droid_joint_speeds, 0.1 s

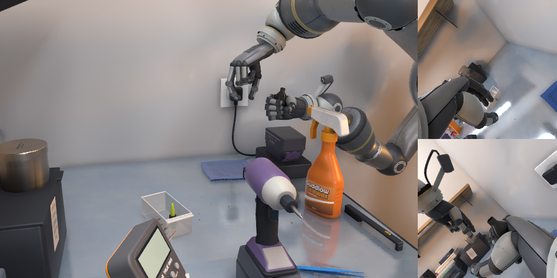R joints 57 -10 -47 109 -164 37 -95, 581 273 204, -9 100 3, 99 9 9, 15, tips 13 4 104, 17 32 58, 5 30 57, -7 27 54, -18 27 52. L joints 4 121 41 121 78 -92 94, 620 342 239, -6 9 -99, -68 -73 -3, 19, tips 12 -23 105, 20 -55 105, 6 -56 106, -8 -34 55, -18 -33 50. Torso joints 117. Camera 229 1131 413, 50 -81 -30, -85 -52 0

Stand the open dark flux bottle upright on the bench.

[0.00, 0.01, 0.00, 0.01, 0.01, 0.00, 0.00, 0.79, 0.000, 0.000, 0.000, 0.000, 0.000, 0.000, 0.000, 0.000, 0.000, 0.000, 0.000, 0.000, 0.000, 0.000, 0.000, 0.19, 0.01, 0.23, 0.45, 0.08, 0.31, -0.47, 0.76, 0.000, 0.000, 0.000, 0.000, 0.000, 0.000, 0.000, 0.000, 0.000, 0.000, 0.000, 0.000, 0.000, 0.000, 0.000, 0.000]
